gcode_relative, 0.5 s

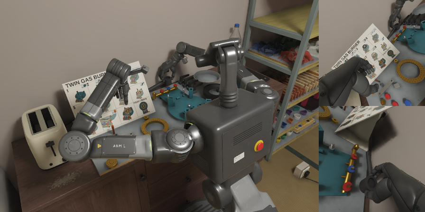R 714 -164 87, 10 -5 -99, 36 93 -1, 39, tips 15 19 124, 24 74 126, 6 73 126, -9 41 57, -21 40 52. L 420 250 259, 0 0 -100, -97 25 0, 39, tips 15 -20 124, 21 -74 125, 4 -74 125, -12 -75 122, -27 -77 109. Base. Camera -426 557 847, 71 -40 -59, -53 -85 -5

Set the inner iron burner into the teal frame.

T1 G91 G1 X0.2 Y0.0 Z1.2 A0.3 B-0.2 C0.0 S24.8
T1 M100 (ring) -0.9 1.3 -1.5
T1 M100 (little) -0.4 1.0 -0.4
T2 G91 G1 X0.0 Y0.0 Z0.0 A0.0 B0.0 C0.0 S39.5
